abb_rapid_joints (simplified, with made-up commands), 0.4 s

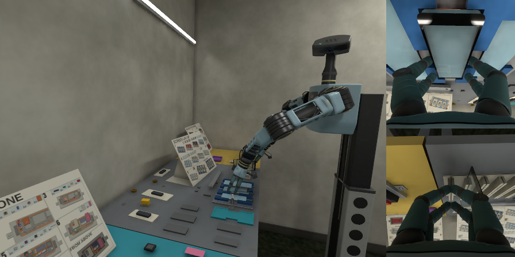R joints 63 73 -119 113 2 -36 7, 413 -321 55, 56 4 -83, -1 100 4, 0, tips 19 -5 130, 19 7 131, -19 7 130, -19 -6 130. L joints 67 30 -112 88 44 -52 -8, 490 126 32, 34 1 -94, 0 100 1, 60, tips 19 38 131, 19 -39 131, -19 -36 131, -19 37 131. Torso joints 832. Base. Camera 372 1243 521, 30 -94 -15, -95 -31 2
T_ROB_R: MoveAbsJ [63.3,73.0,-118.7,112.9,2.3,-35.5,7.2], v10, fine, tool0;
T_ROB_R: g_MoveTo 0.0;
T_ROB_R: Set_thumb [18.6,-5.2,130.2];
T_ROB_R: Set_index [18.6,6.9,130.9];
T_ROB_R: Set_middle [-18.6,6.9,130.0];
T_ROB_R: Set_ring [-18.6,-5.6,130.2];
T_ROB_L: MoveAbsJ [66.9,29.9,-112.0,87.8,43.7,-52.5,-7.5], v10, fine, tool0;
T_ROB_L: g_MoveTo 60.5;
T_ROB_L: Set_thumb [18.8,37.9,130.9];
T_ROB_L: Set_index [18.6,-38.8,131.1];
T_ROB_L: Set_middle [-18.6,-36.5,131.0];
T_ROB_L: Set_ring [-18.6,36.8,131.1];
Set_torso [832.3];
Set_base [0.0,0.0,0.0];

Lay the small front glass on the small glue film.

T_ROB_R: MoveAbsJ [72.3,83.8,-116.8,126.0,17.7,-40.7,-9.3], v200, fine, tool0;
T_ROB_R: Set_thumb [18.6,0.2,127.7];
T_ROB_R: Set_index [18.6,-4.5,125.0];
T_ROB_R: Set_middle [-18.6,-2.2,125.7];
T_ROB_R: Set_ring [-18.6,4.5,125.0];
T_ROB_L: MoveAbsJ [66.8,29.9,-112.0,87.8,43.6,-52.5,-7.4], v10, fine, tool0;
T_ROB_L: g_MoveTo 68.4;
T_ROB_L: Set_thumb [18.8,41.9,130.9];
T_ROB_L: Set_index [18.6,-42.8,131.1];
T_ROB_L: Set_middle [-18.6,-40.5,131.0];
T_ROB_L: Set_ring [-18.6,40.8,131.1];
Set_base [0.1,-0.1,0.0];
